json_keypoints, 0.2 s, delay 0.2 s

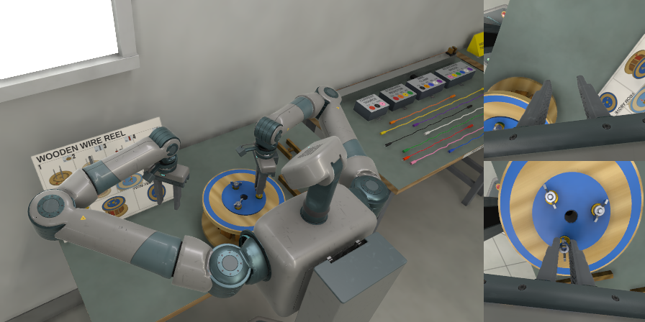R 379 -90 1048, 0 0 -100, 93 -36 0, 18. L 453 216 1068, 0 0 -100, 78 63 0, 48. Base. Camera -363 559 2115, 57 -43 -69, -54 -84 8
{"right": {"points": [378.9, -90.6, 1167.7, 361.1, -83.3, 1047.7, 396.2, -97.0, 1047.6]}, "left": {"points": [453.3, 216.3, 1188.4, 479.1, 237.2, 1068.2, 426.5, 194.7, 1068.5]}, "base": [0.0, 0.0, 0.000]}

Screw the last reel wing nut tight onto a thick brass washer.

{"right": {"points": [379.4, -91.4, 1159.3, 366.3, -86.0, 1039.4, 392.0, -96.1, 1039.3]}, "left": {"points": [453.3, 216.3, 1188.4, 479.2, 237.2, 1068.2, 426.5, 194.6, 1068.5]}, "base": [-0.1, 0.0, 0.000]}
